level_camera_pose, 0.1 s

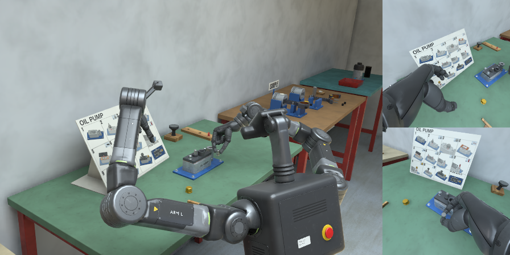R 144 609 1473, -19 86 -47, -93 0 38, 1, tips 15 36 124, 16 60 125, 6 44 63, -10 42 56, -22 41 51. L -136 455 1200, 38 87 33, 66 -1 -75, 70, tips 15 -4 125, 24 -89 126, 6 -89 126, -10 -40 66, -22 -39 60. Base. Camera 714, 2 33 94, 100 -5 0
R536652618481586453407500538001t500500500i500500500m500500500r500500500l500500500 L466614550538587533566499425070t500500500i500500500m500500500r500500500l500500500 B500500500

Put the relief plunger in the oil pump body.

R533650631475587456413500549000t501511496i502489496m500501499r499501499l500501500 Lt500501500l501499500
